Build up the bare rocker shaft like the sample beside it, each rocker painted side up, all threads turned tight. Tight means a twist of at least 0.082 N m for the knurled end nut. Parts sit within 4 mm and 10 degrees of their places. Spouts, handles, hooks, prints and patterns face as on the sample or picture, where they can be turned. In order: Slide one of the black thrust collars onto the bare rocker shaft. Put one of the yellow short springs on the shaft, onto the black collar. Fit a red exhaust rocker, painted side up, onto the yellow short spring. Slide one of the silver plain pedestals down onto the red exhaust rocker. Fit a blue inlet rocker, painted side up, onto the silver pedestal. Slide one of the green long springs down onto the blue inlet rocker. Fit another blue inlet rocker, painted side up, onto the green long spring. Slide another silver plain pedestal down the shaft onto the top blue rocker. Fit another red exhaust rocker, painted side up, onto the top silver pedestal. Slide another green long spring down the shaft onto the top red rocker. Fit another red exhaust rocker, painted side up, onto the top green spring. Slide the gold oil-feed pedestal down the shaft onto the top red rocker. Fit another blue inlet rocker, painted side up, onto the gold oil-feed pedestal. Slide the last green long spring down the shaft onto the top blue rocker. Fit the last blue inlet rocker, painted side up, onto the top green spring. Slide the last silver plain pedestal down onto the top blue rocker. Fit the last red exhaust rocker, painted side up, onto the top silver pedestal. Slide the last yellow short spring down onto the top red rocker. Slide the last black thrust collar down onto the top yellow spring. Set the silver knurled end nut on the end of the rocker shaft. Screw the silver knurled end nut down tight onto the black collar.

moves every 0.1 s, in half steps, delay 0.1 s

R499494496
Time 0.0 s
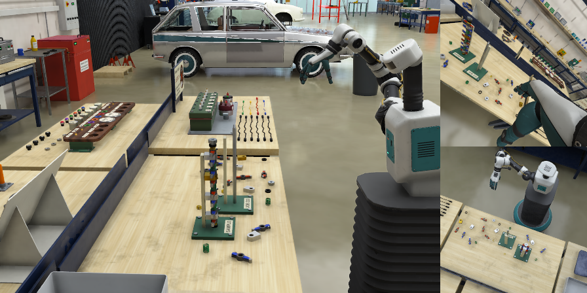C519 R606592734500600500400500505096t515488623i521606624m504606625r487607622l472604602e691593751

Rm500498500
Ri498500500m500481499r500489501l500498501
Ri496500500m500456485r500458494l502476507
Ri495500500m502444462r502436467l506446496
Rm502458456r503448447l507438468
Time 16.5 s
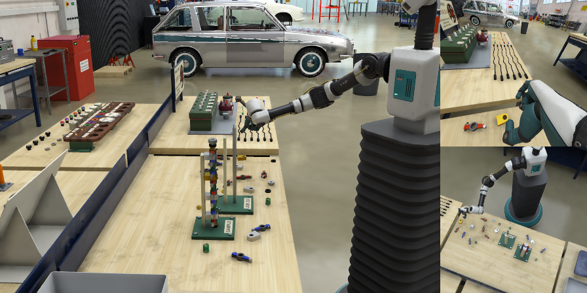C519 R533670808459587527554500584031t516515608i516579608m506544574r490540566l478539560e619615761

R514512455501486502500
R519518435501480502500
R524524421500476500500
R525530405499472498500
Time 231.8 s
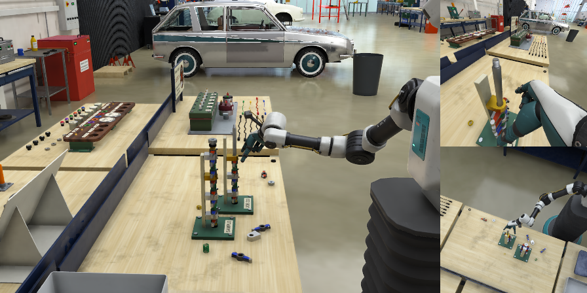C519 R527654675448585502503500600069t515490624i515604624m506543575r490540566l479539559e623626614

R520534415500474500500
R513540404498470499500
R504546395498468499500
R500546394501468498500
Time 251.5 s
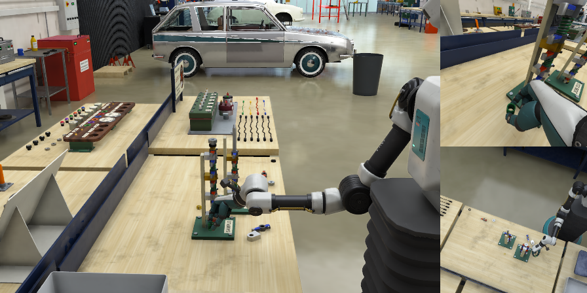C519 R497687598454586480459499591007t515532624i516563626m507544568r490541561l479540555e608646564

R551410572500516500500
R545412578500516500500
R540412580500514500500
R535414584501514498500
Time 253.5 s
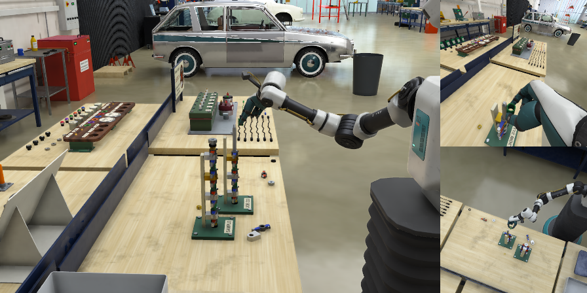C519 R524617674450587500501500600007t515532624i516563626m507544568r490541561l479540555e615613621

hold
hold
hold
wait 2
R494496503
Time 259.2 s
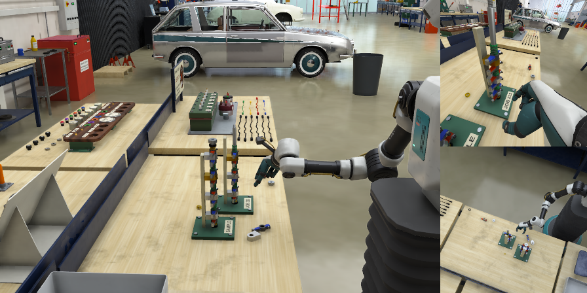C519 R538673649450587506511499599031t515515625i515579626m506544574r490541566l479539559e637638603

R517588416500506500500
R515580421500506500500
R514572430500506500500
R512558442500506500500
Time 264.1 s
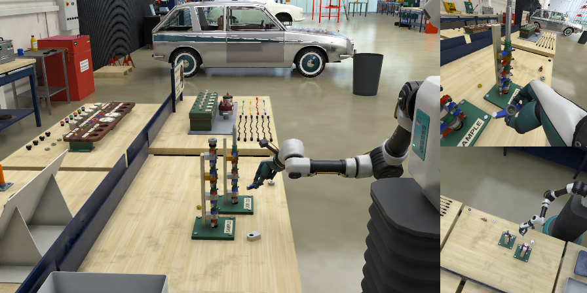C519 R536670648450587494489500599011t516527624i515562625m506544563r490543557l478542552e642637606

R476404580500464500500
R476402580500464500500
R477402579500464500500
R477398577502464501500
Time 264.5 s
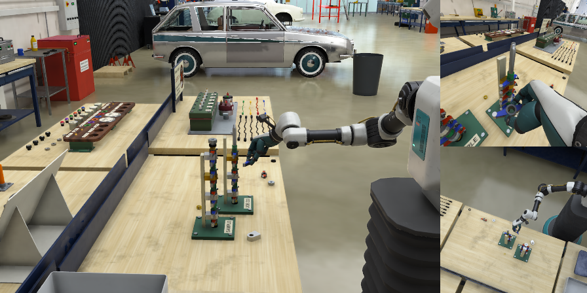C519 R531652663454587483466500594011t516528624i516562625m506545563r490543556l478542551e642616625

R480398572502464501500
R485402560500466500500
R490408547500468500500
R491418532500470500500
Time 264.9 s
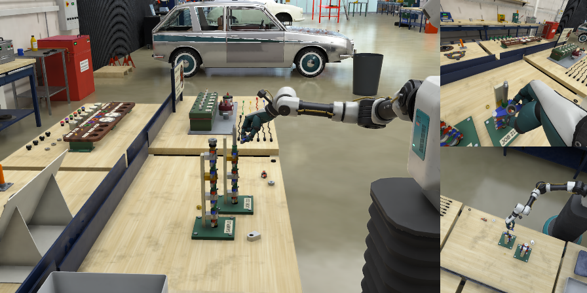C519 R528634677459587472445500583011t516528624i516562625m506545563r490543556l478542551e636601632

R492430518502472501500
R491444504500476500500
R490456497502480501500
R491468492500486500500
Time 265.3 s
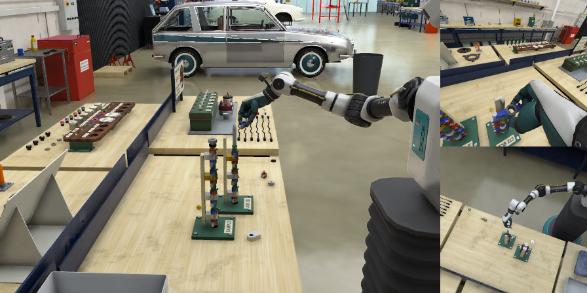C519 R526621680464587466431500572011t516528624i516562625m506545563r490543556l478542551e626598632

R492478493500492500500
R497486494500496500500
hold
hold
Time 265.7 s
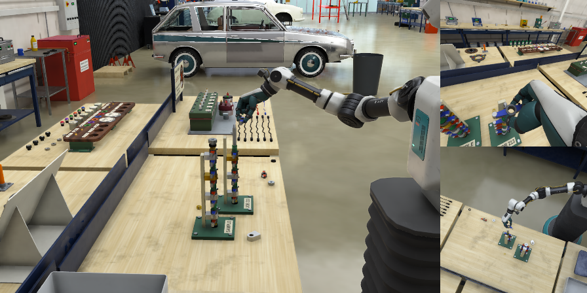C519 R524618680466587464427500568011t516528624i516562625m506545563r490543556l478542551e620598631

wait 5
R505496496
R506496494
hold
hold
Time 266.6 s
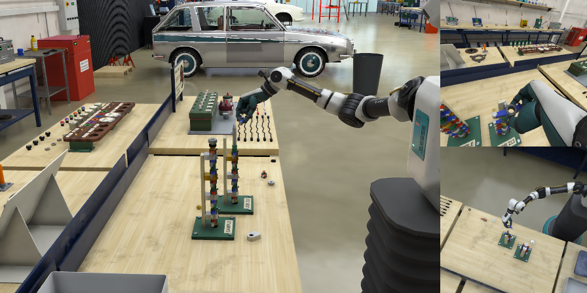C519 R525618679466587464427500568011t516528624i516562625m506545563r490543556l478542551e621598631

hold
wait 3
R492494498501498498500
R479494497
R466496495500496500500
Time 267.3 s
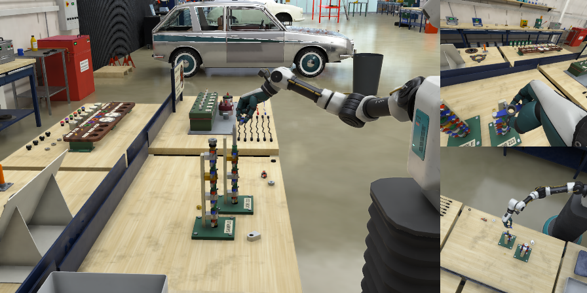C519 R525618680466587464427500568011t516528624i516562625m506545563r490543556l478542551e620598630

R464500494500496500500
R473502494
R485504494500498500500
R497510496
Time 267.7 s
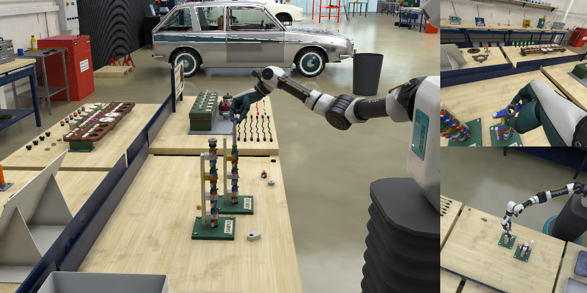C519 R518618679467587463425500566011t516528624i516562625m506545563r490543556l478542551e608598626

R502516497
R504518497
R503518495
R503522495
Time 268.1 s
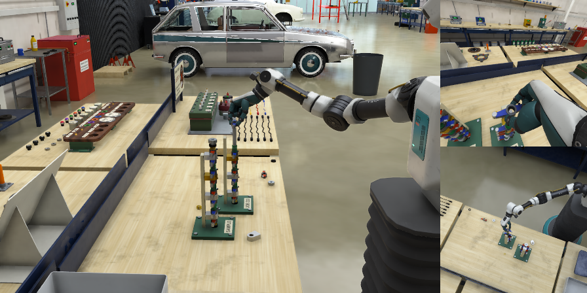C519 R517622679467587462425500566011t516528624i516562625m506545563r490543556l478542551e607599625

R505528496
R504540497
R504554497
R502558497
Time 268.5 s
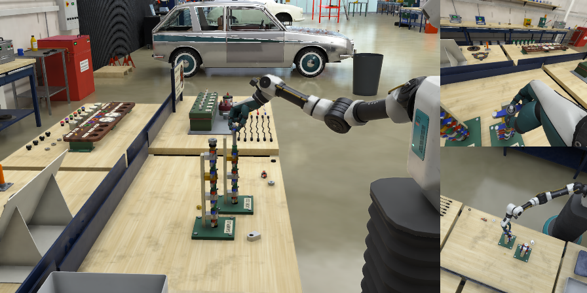C519 R517628679468587462425500566011t516528624i516562625m506545563r490543556l478542551e608601624

R505554496
R505540496
R505526496
hold
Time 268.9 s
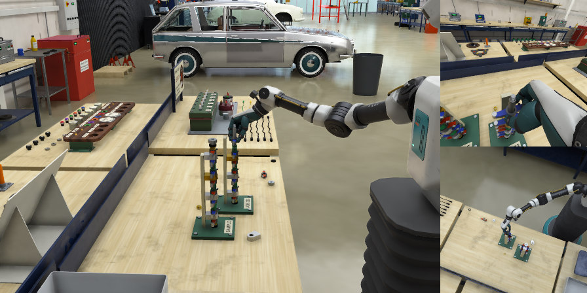C519 R517639679467587462425500566011t516528624i516562625m506545563r490543556l478542551e608604623

R502500497
hold
hold
hold
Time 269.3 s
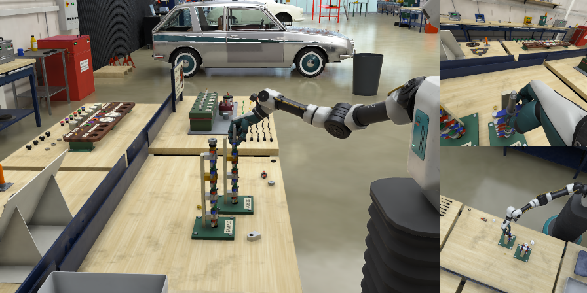C519 R517641679467587462425500566011t516527624i516562625m506545563r490543556l478542551e607604623

Rt500506499i501495499
Rt499500500i500499500
Rt500498500i500502500
R505496496t500496500i500504500
R505496496t500490500i500512500m500500502r500499502l500499501
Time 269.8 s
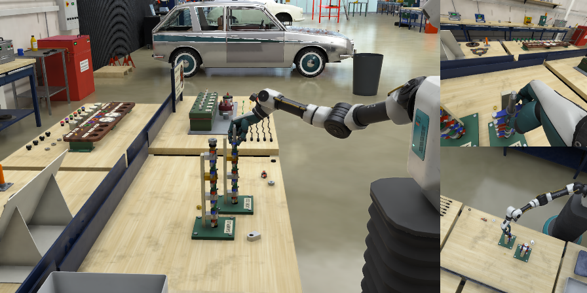C519 R517641679467587462425500566013t516526625i516563626m506545563r490543556l478542551e607604623

Rt500484500i500519500m500499505r500499504l500498504
Rt500488500i500515500m500500506r500499503l500499503
Rm500500506r500499506l501498503
Ri499502500m500500506r500499505l501499504
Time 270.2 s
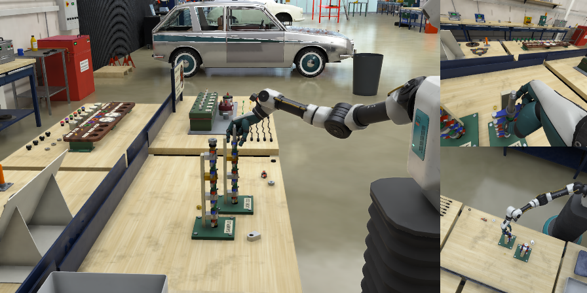C519 R517641679467587462425500566035t516512625i516580626m506544567r490542560l478540554e607604623

Rt499500500r500499505l501499504
Rr500500502l500501503
Rm500500501r500500502l500500502
R503490495m500500501
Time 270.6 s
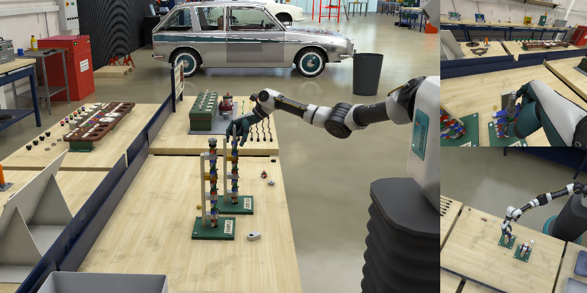C519 R517641679467587462425500566037t515511625i515582626m506544573r490540565l478539559e607604623

R505482496
R511470501
R521460512
R537462523
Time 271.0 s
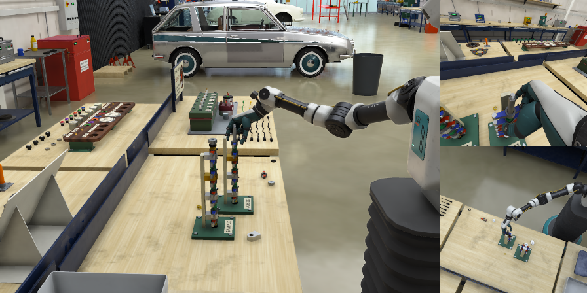C519 R518638680467587462425500566037t515511625i515582626m506544574r490540566l478539560e608604623

R554474530500502500500
R563500526500504500500
R562522512500508500500
R551544487499510502500
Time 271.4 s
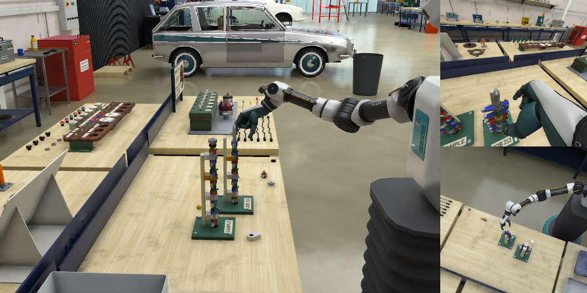C519 R527635685467587463426500567037t515511625i515582626m506544574r490540566l478539560e616601628

R536558465499512502500
R523568446499512502500
R515576428500512500500
R511580415498514499500
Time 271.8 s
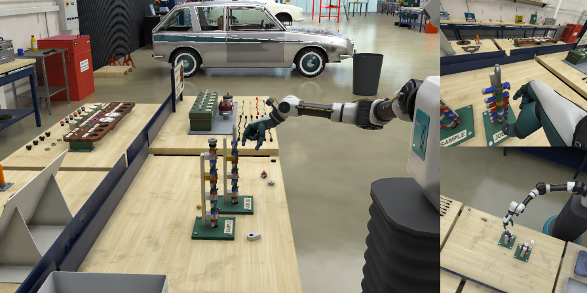C519 R533647679463586466431500573037t515511625i515582626m506544574r490540566l478539560e634602632

R508580404497514501500
R507578401499514502500
R507574398499514502500
R505572397499514502500
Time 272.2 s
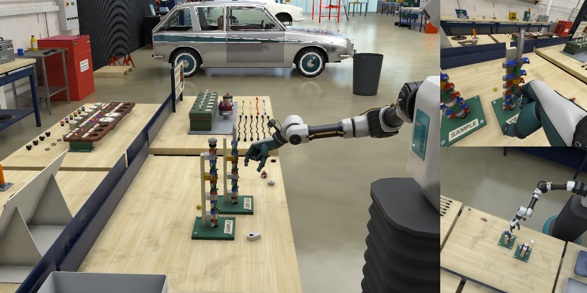C519 R535663662460586469438500579037t515511625i515582626m506544574r490540566l478539560e644609629

R505572397499512502500
R505572397499512502500
R505572397499512502500
R504568399500514500500
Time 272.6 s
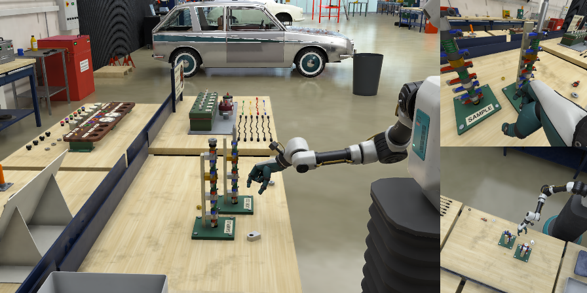C519 R536678642457585472445500584037t515511625i515582626m506544574r490540566l478539560e648627617

R504568399500512500500
R504564403500512500500
R504560415500510500500
R504550427500508500500
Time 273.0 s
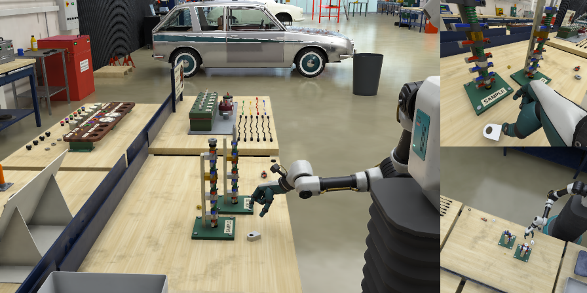C519 R536691624454585475453500588037t515511625i515582626m506544574r490540566l478539560e649643597

R503538442499506502500
R501530453499506502500
R500520468
R500512479500502500500
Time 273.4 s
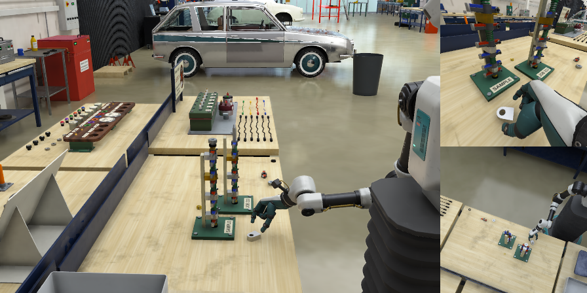C519 R537698613452585477457500590037t515511625i515582626m506544574r490540566l478539560e648649582

R500504491
hold
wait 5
R498498499
R497498501
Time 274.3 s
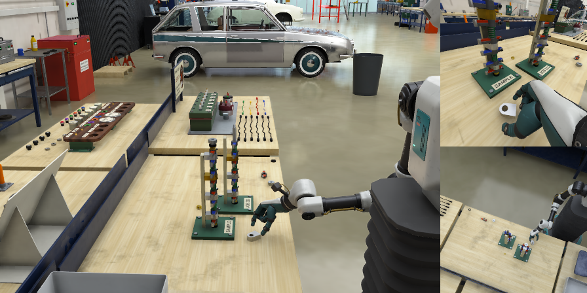C519 R537700611452585477457500590037t515511625i515582626m506544574r490540566l478539560e648650580

hold
hold
hold
R493508501t500504500i500496500
R486520504
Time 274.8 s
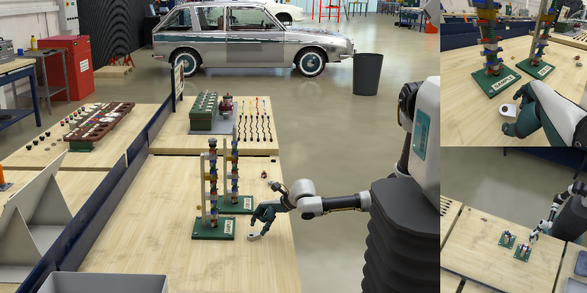C519 R536700612452585477457500590037t515511625i515582626m506544574r490540566l478539560e648650580

R484532507500502500500t500504500i500495500
R487534507t500504500i500495500
R491528504t500504500i500494500
R496518500t500504500i500494500
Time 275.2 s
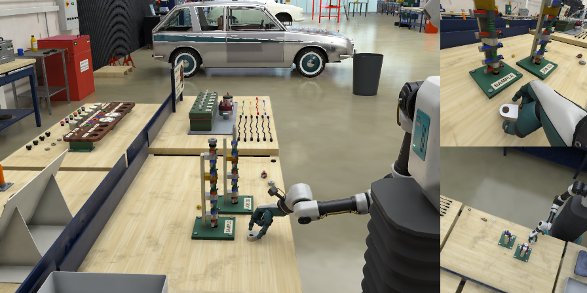C519 R534705613452585478458500591030t515515625i515577626m506544574r490540566l478539560e644651579

R498508499t500504500i500494500
Rt500505500i500494500
Rt500505500i500493500
Rt500505500i500493500
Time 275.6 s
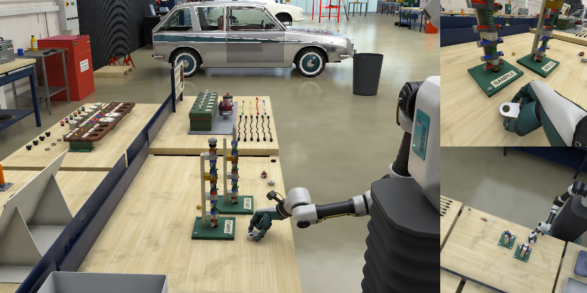C519 R533708613452585478458500591022t515520625i515570626m506544574r490540566l478539560e642651578

Rt500506500i501493500
Rt500507498i501493498r500500499
Rt501513497i502487496m500500497r500500497l501500498
Rt502519495i503482494
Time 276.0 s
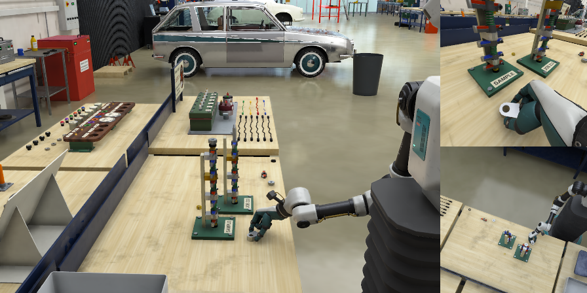C519 R533708613452585478458500591017t515522625i515566626m506544574r490540566l478539560e642651578

Ri503483494m500500497r500500497l501501497
R501492498t501520495i502482494m500500497r500500497
R501486498i502482494m500500497l501500497
R501474498m500500497r500500497l500500498
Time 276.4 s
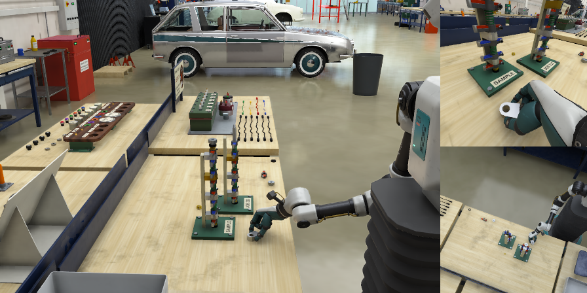C519 R533708613452585478458500591016t515523625i516565625m506544571r490540562l479540557e642651578

R499464497
R504456497500498500500m500500497r500501497l500500498
R514460496500496500500
R528466495500494500500m500500497r500501497l500501498
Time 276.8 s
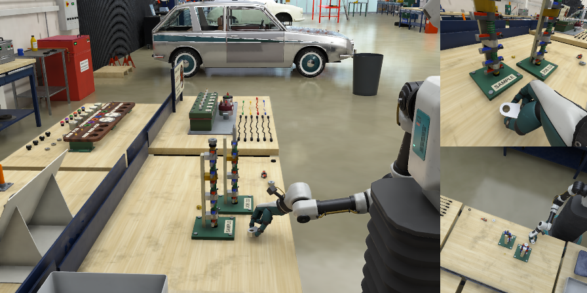C519 R534702613452585478458500591016t515523625i515565625m507544567r490540560l479540554e644650579

R541472493500492500500
R542474494500490500500m500500497r500501498l500501498
R533480494500492500500
R519486495500494500500
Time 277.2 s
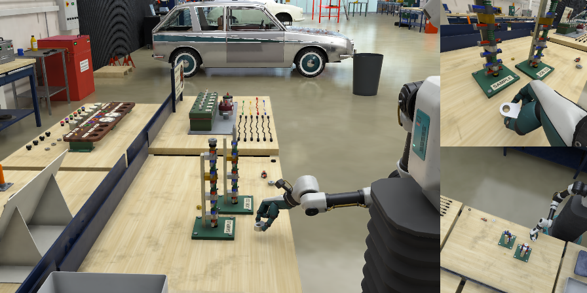C519 R540697612453585475453500588016t515523625i515565625m507544564r490542557l478541552e653648584

Rm500501499r499501499l500501499
R501496498
hold
hold
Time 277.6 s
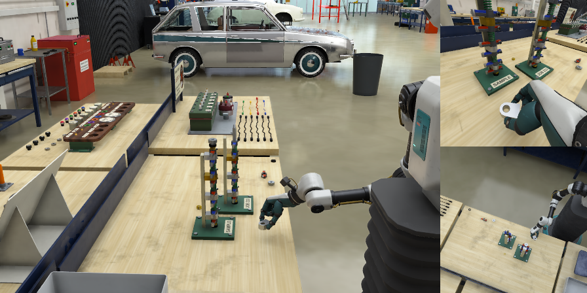C519 R543696612454585474451500587017t515523625i515565625m507545562r490543556l478541551e656647586

hold
B499498501
B498496503
B497494504
B495493505
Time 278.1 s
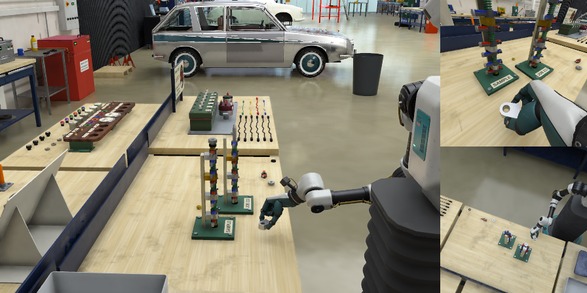C519 R543696612454585474451500587017t515523625i515565625m507545562r490543556l478542551e656647586

B494491506
B493489508
B493487509
B492486510
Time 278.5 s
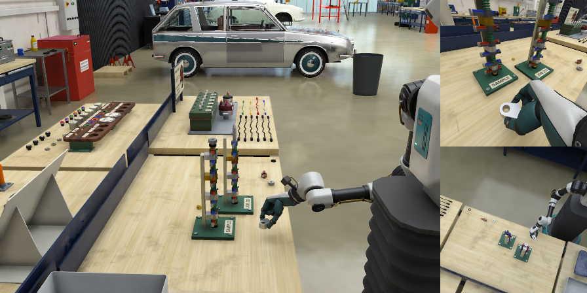C519 R544696614455585473449500586017t515523625i515565625m507545562r490543556l478542551e657647590

B490483512
B489481513
R501496498 B488480514
B487479515
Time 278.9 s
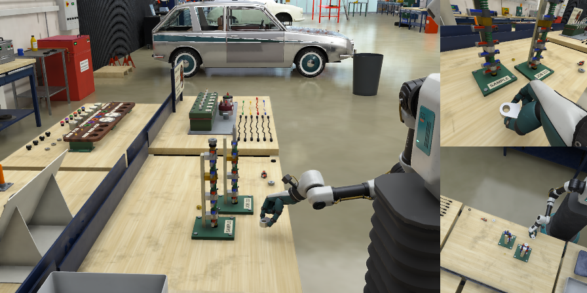C519 R544696617456585472446500584017t515523625i515565625m507545562r490543556l478542551e659647597

B486477516
B486475517
B485474518
B484472520
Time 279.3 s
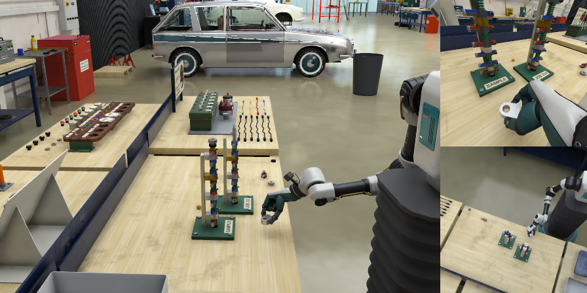C519 R546695621457585470443500582017t515523625i515565625m507545562r490543556l478542551e661647607

B483470521
B482468522
B481468522
B480467523
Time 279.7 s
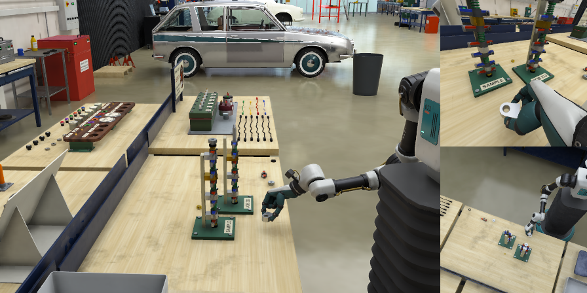C519 R547696627459585467438500578017t515523625i515565625m507545562r490543556l478542551e662647620

B480465525
B479464526
B479463526
B478462526
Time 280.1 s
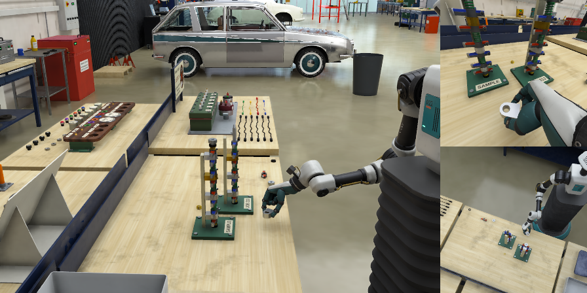C519 R548695634461585464432500574017t515523625i515565625m507545562r490543556l478542551e664647634

B478461526
B477460527
B477460528
B477459529
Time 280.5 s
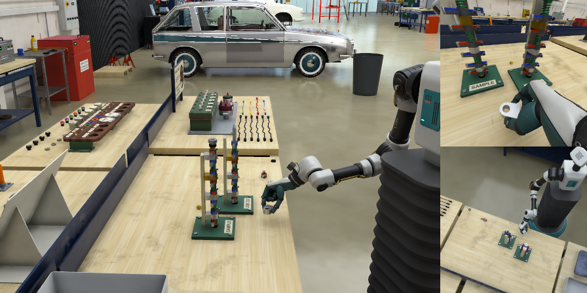C519 R548696642464585461427500568017t515523625i515565625m507545562r490543556l478542551e664647651

B477459529
B476458529
B476458529
B476457530
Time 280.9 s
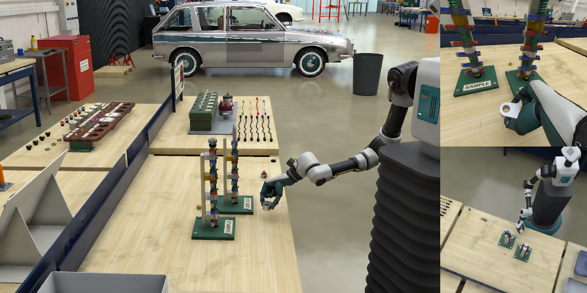C519 R548696650467585458421500562017t515523625i515565625m507545562r490543556l478542551e663647669

B475457530
B475457530
B475456530
B476456531
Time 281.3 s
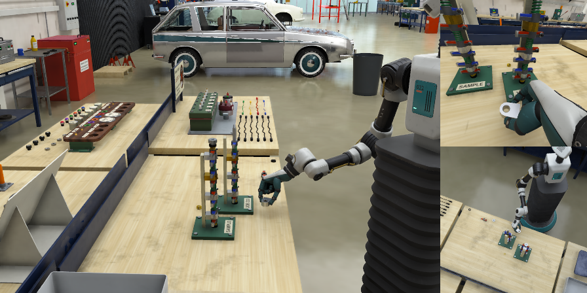C519 R547696659471585456416500555017t515523625i515565625m507545562r490543556l478542551e660647688

B476457530
B475456530
B475458529
B476458530
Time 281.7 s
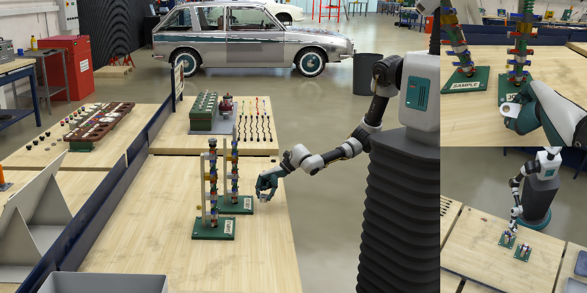C519 R545696668475585453412500547017t515523625i515565625m507545562r490543556l478542551e655647706

B476457530
B477458529
B477460528
B477460528
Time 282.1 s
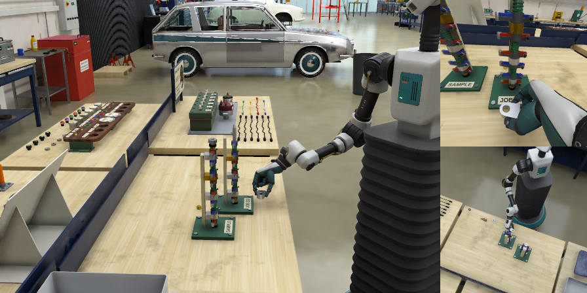C519 R543695676479585451408500540017t515523625i515565625m507545562r490543556l478542551e649647724

B477461527
B478461527
B478462526
B479463526
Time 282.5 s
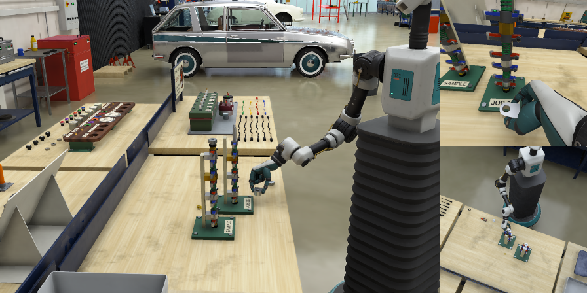C519 R540695684483585450405500532017t515523625i515565625m507545562r490543556l478542551e642647739

B480465524
B480466524
B481467523
B482468523
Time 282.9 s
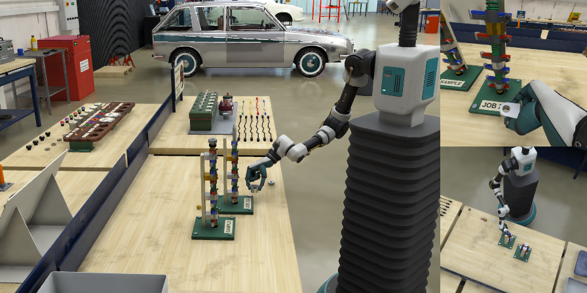C519 R537696690487585449403500525017t515523625i515565625m507545562r490543556l478542551e635647753

B482469521
B482470521
B484472520
B485474518
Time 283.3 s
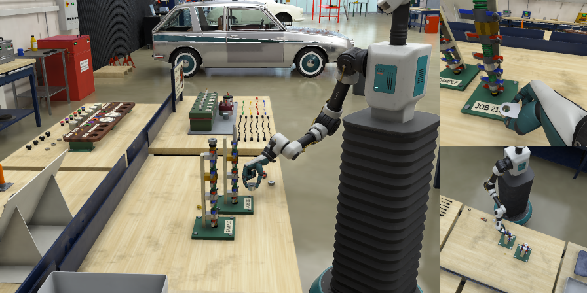C519 R534696696490585448402500519017t515523625i515565625m507545562r490543556l478542551e627647765

B485475517
B486477516
B488479515
B489480514
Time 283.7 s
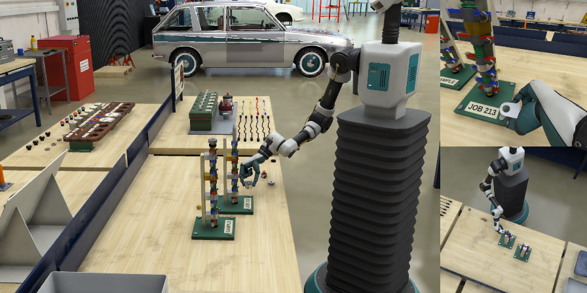C519 R532695700493585448401500514017t515523625i515565625m507545562r490543556l478542551e621647774

B489481513
B490483512
B491486510
B492488509
